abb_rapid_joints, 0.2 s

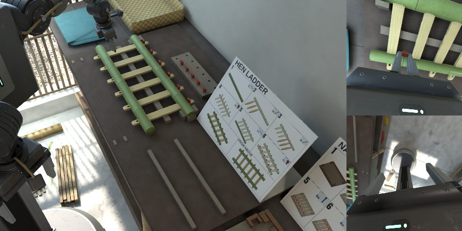R joints 120 17 -95 130 -74 24 -154, 373 -100 423, 0 0 -100, 0 -100 0, 110. L joints 3 94 -127 86 40 -1 -32, -51 738 99, 10 14 -99, 83 -56 0, 15. Torso joints 919. Base. Camera 818 -300 1092, -32 59 -74, 88 48 0
T_ROB_R: MoveAbsJ [120.2,16.6,-94.8,130.3,-73.6,24.4,-154.0], vmax, fine, tool0;
T_ROB_R: g_MoveTo 110.0;
T_ROB_L: MoveAbsJ [3.0,94.3,-127.2,86.4,39.6,-1.2,-32.0], vmax, fine, tool0;
T_ROB_L: g_MoveTo 14.8;
Set_torso [919.4];
Set_base [0.0,0.0,0.0];

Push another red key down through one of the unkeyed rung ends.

T_ROB_L: MoveAbsJ [-3.3,88.5,-134.8,85.5,53.2,-7.0,-31.1], vmax, fine, tool0;
T_ROB_L: g_MoveTo 0.5;
